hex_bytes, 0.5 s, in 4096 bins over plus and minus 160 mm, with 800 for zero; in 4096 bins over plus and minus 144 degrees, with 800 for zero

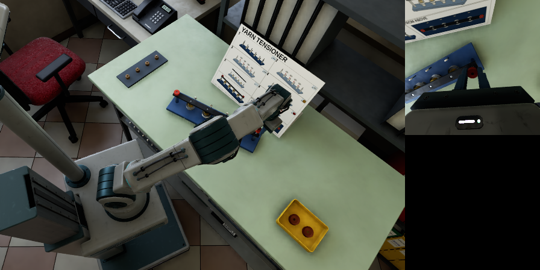R 297 926 506, -1 100 0, 64 1 -77, 23. Base. Camera 1040, 7 89 45, 100 -7 0

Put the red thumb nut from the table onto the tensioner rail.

7FC7F481A8007FF7FCD6A800800800
